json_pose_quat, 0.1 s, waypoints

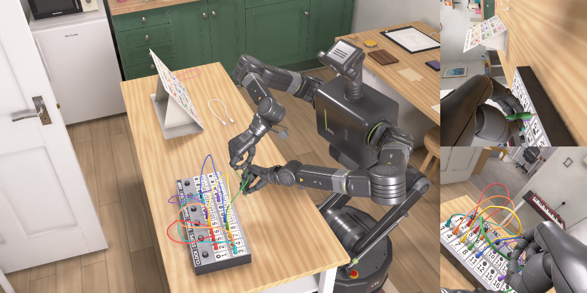R 570 30 246, 15 0 -99, 99 -2 15, 0, tips 18 40 107, 19 51 108, 6 45 62, -10 43 56, -22 42 51. L 543 10 117, 68 -23 -70, 28 96 -4, 4, tips 14 -35 124, 24 -56 126, 7 -53 125, -10 -42 57, -22 -41 52. Base. Camera 1099 955 1213, -35 -70 -63, -87 49 -6
{"right": {"position": [0.570, 0.030, 0.246], "rotation": [0.054, 0.711, 0.699, 0.055], "gripper": 0.000, "thumb": [0.018, 0.040, 0.107], "index": [0.019, 0.051, 0.108], "middle": [0.006, 0.045, 0.062], "ring": [-0.010, 0.043, 0.056], "little": [-0.022, 0.042, 0.051]}, "left": {"position": [0.543, 0.010, 0.117], "rotation": [0.383, 0.121, 0.913, -0.074], "gripper": 0.004, "thumb": [0.014, -0.035, 0.124], "index": [0.024, -0.056, 0.126], "middle": [0.007, -0.053, 0.125], "ring": [-0.010, -0.042, 0.057], "little": [-0.022, -0.041, 0.052]}, "base": [0.000, 0.000, 0.000]}

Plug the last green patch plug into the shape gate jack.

{"right": {"position": [0.621, 0.009, 0.283], "rotation": [0.092, 0.707, 0.695, 0.093], "gripper": 0.001, "thumb": [0.021, 0.061, 0.092], "index": [0.024, 0.032, 0.093], "middle": [0.006, 0.045, 0.063], "ring": [-0.010, 0.044, 0.056]}, "left": {"position": [0.575, 0.002, 0.161], "rotation": [0.385, 0.118, 0.912, -0.079], "gripper": 0.000, "thumb": [0.016, -0.047, 0.121], "index": [0.022, -0.048, 0.123], "middle": [0.006, -0.047, 0.123], "ring": [-0.010, -0.043, 0.056], "little": [-0.021, -0.040, 0.052]}}
